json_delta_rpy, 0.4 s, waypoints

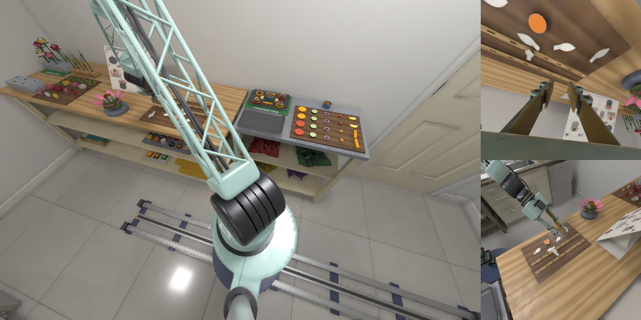R 787 -612 131, 36 -59 -72, 88 46 6, 39. Base. Camera 2 141 745, 18 -55 -81, -95 -31 0

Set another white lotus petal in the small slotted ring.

{"arm": {"position": {"x": -93.8, "y": -25.7, "z": -51.3}, "rotation": {"roll": -10.1, "pitch": -4.2, "yaw": -19.1}}, "base": {"forward": -0.1, "left": 0.0, "turn_left": 0.0}}
